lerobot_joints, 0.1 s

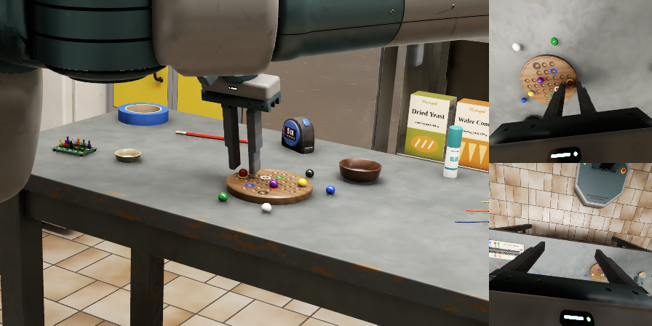R joints 93 46 -65 112 -78 114 -111, 533 -258 309, 0 0 -100, 0 100 0, 128. L joints 79 10 -86 62 -110 79 -125, 784 44 38, 21 1 -98, -4 100 0, 29. Torso joints 684. Camera -398 -642 467, 82 48 -30, 52 -86 5
{"right_j1.pos": 92.9, "right_j2.pos": 46.4, "right_j3.pos": -65.4, "right_j4.pos": 111.9, "right_j5.pos": -77.6, "right_j6.pos": 113.7, "right_j7.pos": -111.5, "right_grip.pos": 100, "left_j1.pos": 79.2, "left_j2.pos": 10.4, "left_j3.pos": -86.3, "left_j4.pos": 61.7, "left_j5.pos": -110.3, "left_j6.pos": 79.3, "left_j7.pos": -125.3, "left_grip.pos": 22, "t1.pos": 683.7}

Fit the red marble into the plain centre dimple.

{"right_j1.pos": 92.9, "right_j2.pos": 46.4, "right_j3.pos": -65.4, "right_j4.pos": 111.9, "right_j5.pos": -77.6, "right_j6.pos": 113.7, "right_j7.pos": -111.5, "right_grip.pos": 100, "left_j1.pos": 78.8, "left_j2.pos": 10.3, "left_j3.pos": -86.5, "left_j4.pos": 61.6, "left_j5.pos": -110.6, "left_j6.pos": 78.8, "left_j7.pos": -125.3, "left_grip.pos": 22, "t1.pos": 683.7}
